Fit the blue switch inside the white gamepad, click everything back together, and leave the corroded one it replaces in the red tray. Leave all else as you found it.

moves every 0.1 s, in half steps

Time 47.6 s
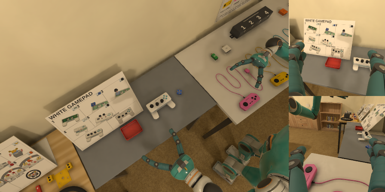C567 R615709360431515429428491569126t500425646i512574647m488574647e718732378 L502675270431523569571505570126t500575645i512426647m488426647e543722186

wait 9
R500498500
R500486500
R500470500
R500448500
R500428500
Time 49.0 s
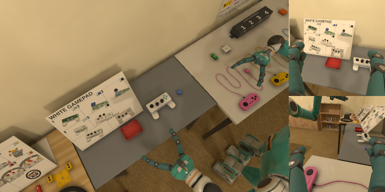C567 R615703360431515429428491569126t500425646i512574647m488574647e717729380 L502675270431523569571505570126t500575645i512426647m488426647e543722186

R500414500
R502408499
R502412499
R500420500
R500440500
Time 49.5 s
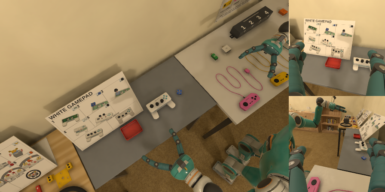C567 R615680360431516429428491569126t500425646i512574647m488574647e713716387 L502675270431523568571505570126t500575645i512426647m488426647e543722186

R500460500
R500480500
hold
hold
hold
B500501500
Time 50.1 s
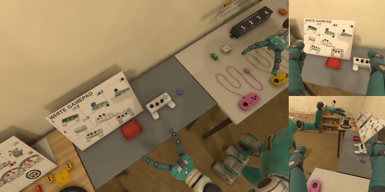C567 R615674360431515429428491569126t500425646i512574647m488574647e711713388 L502675270431523569571505570126t500575645i512426647m488426647e543722186

B502504500
B504507499
B506511499
B508516499
B510519499
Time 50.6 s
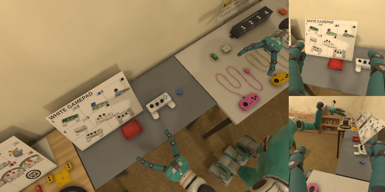C567 R610674359431515430428491569126t500425646i512574647m488574647e706713387 L497675269431523569571505570126t500575645i512426647m488426647e538722185

B511523498
B512526498
B514528497
B516531497
B517533497
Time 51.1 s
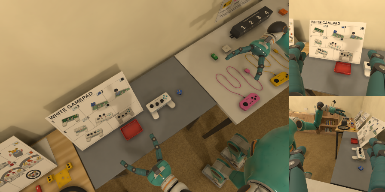C567 R594674354430515430429491570126t500425646i512574647m488574647e692713381 L480675265432523569572505569126t500575645i512426647m488426647e522722181

B518535498
B518536497
B518537497
B519538497
B520538497
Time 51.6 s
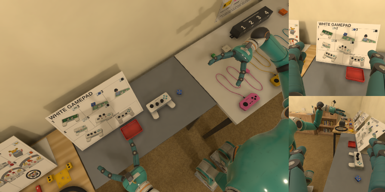C567 R576674348429515431429491570126t500425646i512574647m488574647e672713374 L461675260432523570573505568126t500575645i512426647m488426647e500722176

B519538497
B519538497
B518536497
B518535497
B517533497
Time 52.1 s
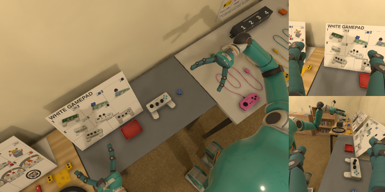C567 R555674342429515432430491571126t500425646i512574647m488574647e652713367 L439675256433523571574505568126t500575645i512426647m488426647e478722171

B516531497
B514528498
B513526498
B511523498
B509519498
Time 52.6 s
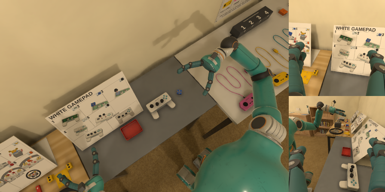C567 R538674338428515432431491572126t500425646i512574647m488574647e637713362 L422675252434523571574505567126t500575645i512426647m488426647e461722167

B508515499
B506512499
B504508500
hold
hold
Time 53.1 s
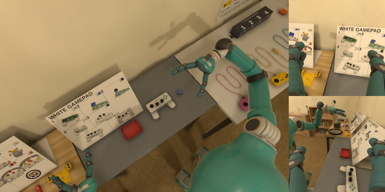C567 R534674336428515433431491572126t500425646i512574647m488574647e631713360 L417675251434523572574505567126t500575645i512426647m488426647e455722166

hold
hold
hold
R498502501502500499500t500505500i500495500m500495500 L500504504498504504500t500495500i500505500m500505500
R499506503503502498500t500512500i500488500m500488500 L501508513492508509500t500488500i500512500m500512500
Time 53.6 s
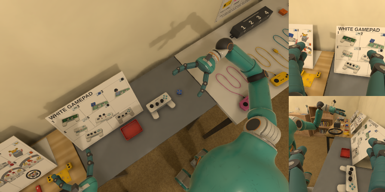C567 R534674337428516433431491572126t500426646i512572647m488572647e632713360 L418675252435523572575507566126t500574646i512427647m488427647e455722166

R496508505506504494500i500489500m500489500 L501516522488512516500t500488500i500512500m500512500
R493510504508504493500t500510499i500490499m500490499 L503522529484514521500t500492500i500506500m500506500
R491514505509504492500t500507499i500490499m500490499 L504524535482518524500t500494502i500505501m500505501
R492518507512506488500t500506500i500489500m500489500 L505524536478520526500t500503500i500502500m500502500
R492520509514506487500t500506500i500488500m500488500 L506526538478520526500t500501499i500502499m500502499
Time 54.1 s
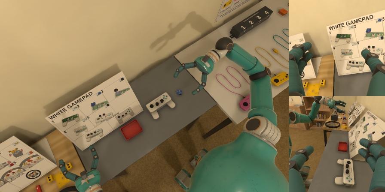C567 R532679338427528438434490574093t500442645i512553647m488553647e633708361 L419681261442522578580534549105t500563647i512440647m488440647e456723164

R492522509514506487500t500506500i500487500m500487500 L509526539480520525500t500499498i500501499m500501499
R491522508514508487500t500508500i500488500m500488500 L510524541480520525500t500491501i500506501m500506501
R491522508515508486500t500508500i500488500m500488500 L512524541480520525500t500477501i500517501m500517501
R489520509515506486500t500509500i500488500m500488500 L514526543480520525500t500501500i500499500m500499500
R489520509515506486500t500509500i500488500m500488500 L516526544480518525500t500507499
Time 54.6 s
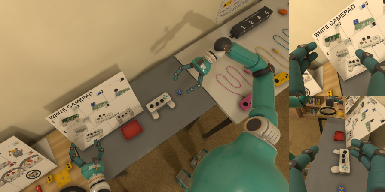C567 R529685341428545447437488576063t500454645i512534647m488534647e633701362 L423688272451524584575561526087t500552647i512448648m488448648e455719163

R490522511515508489500t500509500i500488500m500488500 L519524544480518525500
R492522509515508489500t500510500i500489500m500489500 L522522545480520525500
R491522508515508486500t500512500i500495500m500495500 L522522545480520525500
R489520509515508486500t500512500i500496500m500496500 L524522546480520525500e481466516
R489522509514508487500t500512500 L531524549480520525500e479464524
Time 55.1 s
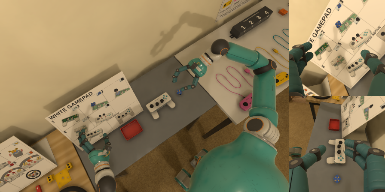C567 R527691344431560459440485579036t500470646i512523647m488523647e632695363 L429695285460529587560580500102t500560646i512441647m488441647e451710166

R491522508514506487500t500503499i500495499m500495499 L537526552480520525500e477460532
R491522508515506486500t500512496i500489497m500489497 L543524554479520524500e474460536
R489522509515508486500t500503500i500498500m500498500 L546524552479520524500e475466545
R489522509514508487500t500510498i500495499m500495499 L547524549480520525500e477480548
R488522507514506487500t500498502i500506502m500506502 L549524548478520526500e477494560
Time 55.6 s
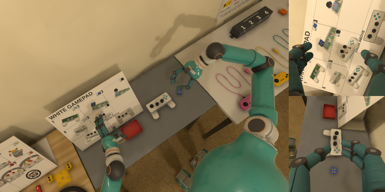C567 R524698346437572472443481580018t500481644i512516645m488516645e627691365 L442702299468537587536590475102t500560646i512441647m488441647e444702177

R488522507515506489500i500505501m500505501 L551524544480520525500e480502560
R489522509516508488500 L555524542480520525500
R491522508515508486500 L560524539479520524500
R491522508514508487500 L563524537479520524500
R489522509514508487500 L566526533480520525500
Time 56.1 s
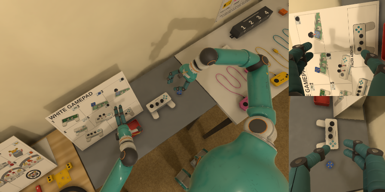C567 R521704348444582485446477581027t500478645i512521647m488521647e620689366 L456708309473546585511589456102t500560646i512441647m488441647e440703195

R489522509515506486500 L569524531480520525500
R488522507515506486500 L572524528478518526500
R488524507515508489500 L573524527478518526500
R488522507515508489500 L572524525479520524500
R489522509515506486500 L573526522479520524500
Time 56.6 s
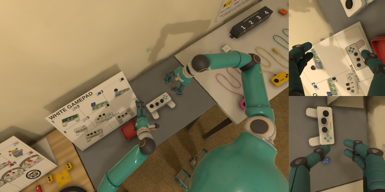C567 R518711351455589502448472581027t500477645i512522647m488522647e612688367 L478715317476556580477576440102t500560646i512441647m488441647e440705218

R489522509515506486500 L569526515479518524500
R488524507514508487500 L566524510480520525500
R489522504514508487500 L561524506478520526500
R489522504514508487500 L555522503477520525500
R487520501514506487500 L553522499479520524500e520468558
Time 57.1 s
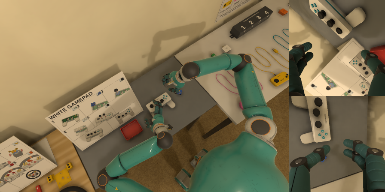C567 R515717353467593516450468580027t500477645i512522647m488522647e602688368 L495722318475564572448554434102t500560646i512441647m488441647e445702238

R485520495513506486500 L554524497479520524500e519446556
R482520485504504486500 L554522497480518525500e525434562
R480522477494500485500 L552524498480518525500e533432564
R477520472488500484500 L547526505479520524500e540432560
R475516466487500482500e449490488 L540526509479520524500e541432555
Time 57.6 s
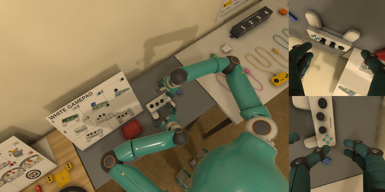C567 R510723348481597515447477582027t500477645i512522647m488522647e589689366 L508729318471570565427527438102t500560646i512441647m488441647e453686255

R473516462488500484500e451480487 L530526515479520524500e544442548
R475516461486500485500e454486485 L523526519479520524500e540464544
R476516463486500485500e457488486 L519526524479518524500e541468539
R478514466489500485500e461484485 L513524527481518523500e542466536
R482512473491500489500e470490488 L507518524485514518500e530476524
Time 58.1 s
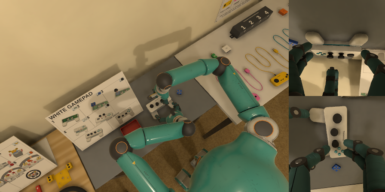C567 R504727338496600504445494583027t500477645i512522647m488522647e576685362 L513737324464574557414498449102t500560646i512441647m488441647e464674266

R485510479493500492500 L503512517490508511500e518492515
R488506484494500494500 L502506508496504505500
R491504489497500495500
hold
hold
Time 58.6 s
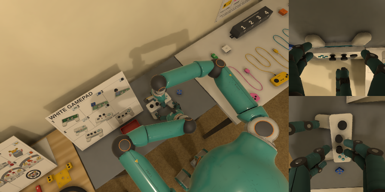C567 R502728335500600500445500583027t500477645i512522647m488522647e571685360 L513738325463574556413493452102t500560646i512441647m488441647e467673268

hold
hold
Li500492500
Li500490499
Li500482495
Li500477491
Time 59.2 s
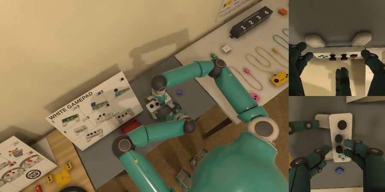C567 R502728335500600501445500583027t500477645i512522647m488522647e571685360 L513738325463574556413493452109t500560646i512427644m488441647e467673268

Li500479491
Li500484493
Li500488494
Li500490494
Li500490493
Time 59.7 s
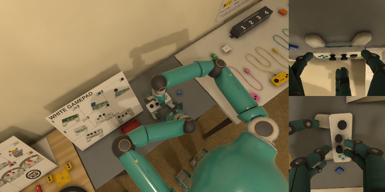C567 R502728335500600501445500583027t500477645i512522647m488522647e571685360 L513738325463574556413493452121t500560646i512403633m488441647e467673268

Li500492494
hold
hold
R496510498498498501500 L490508511500504500500
R493520495 L479518519
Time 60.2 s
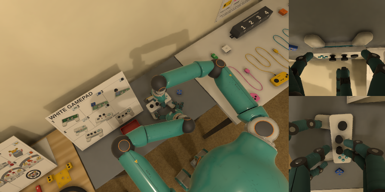C567 R502729335500600500444500583027t500477645i512522647m488522647e571685360 L512739327464574556412493453125t500561646i512396628m488441647e466674268

R491530496 L482528513500502500500
R492534498 L492532507500502500500e501506502
R496532498500498500500 L498530501e511496507
R497524499 L500522500e508496507
R498516501 L501522497t500498500e505500504
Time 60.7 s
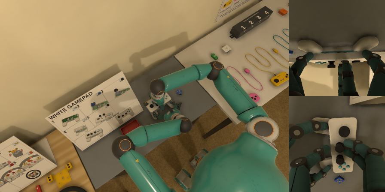C567 R501737334500600500443500582027t500477645i512522647m488522647e570689359 L510743328464573558412493454126t500562645i512396628m488442646e466674268

R499506503 Lt500498500e501504502
hold
hold
hold
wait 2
R498500504
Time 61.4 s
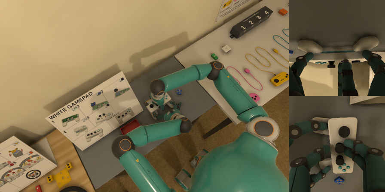C567 R501737334500600500443500582027t500477645i512522647m488522647e570690359 L510744328464573558411493454126t500562645i512396628m488442646e466673268

hold
R499500503
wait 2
Rt500505500i500495500m500495500
hold
Rt500505500i500495500m500495500
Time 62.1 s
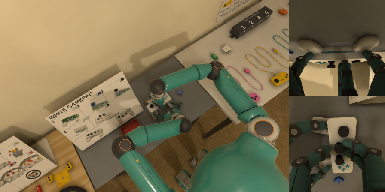C567 R500737334500600500443500582023t500480645i512520647m488520647e570689359 L510744328464573558411493454126t500562645i512396628m488442646e466673268

Rt500505500i500495500m500495500
Rt500505500i500495500m500498500
Rt500505500i500499500m500500499
Rt500505500i500501500m500501500
Rt500504498i500495498m500495498
Rt500512494i500487495m500487496
